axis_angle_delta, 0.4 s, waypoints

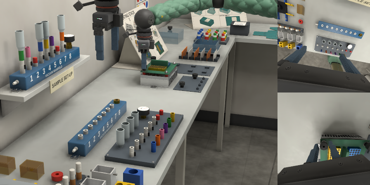R 786 -111 91, 0 0 -100, 26 -97 0, 34. L 693 556 328, 0 0 -100, 0 -100 0, 110. Base. Camera 195 1803 678, 29 -90 -34, -95 -31 0

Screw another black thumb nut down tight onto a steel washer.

right position: -0.1 0.0 0.0; rotation: 0.00 0.01 1.00 16.9; gripper: 1.6
left position: 0.0 0.0 0.0; rotation: 0.78 -0.62 0.01 0.1
